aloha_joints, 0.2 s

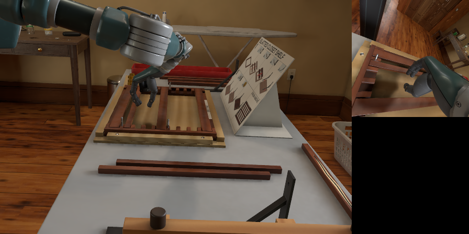R joints 74 24 -93 82 114 -74 -88, 457 33 80, 0 0 -100, -75 67 0, 24, tips 15 28 124, 23 66 125, 7 67 125, -10 40 61, -22 40 55. Torso joints 734. Base. Camera 166 -991 464, 34 86 -38, 93 -35 5
[1.286, 0.416, -1.621, 1.426, 1.990, -1.288, -1.535, 0.25, 0.015, 0.028, 0.124, 0.023, 0.066, 0.125, 0.007, 0.067, 0.125, -0.010, 0.040, 0.061, -0.022, 0.040, 0.055, 0.734, 0.000, 0.000, 0.000]

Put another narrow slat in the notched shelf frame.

[1.264, 0.650, -1.608, 1.564, 1.979, -1.179, -1.418, 0.25, 0.015, 0.028, 0.124, 0.023, 0.066, 0.125, 0.007, 0.067, 0.125, -0.010, 0.040, 0.063, -0.021, 0.039, 0.058, 0.735, 0.000, 0.000, 0.000]
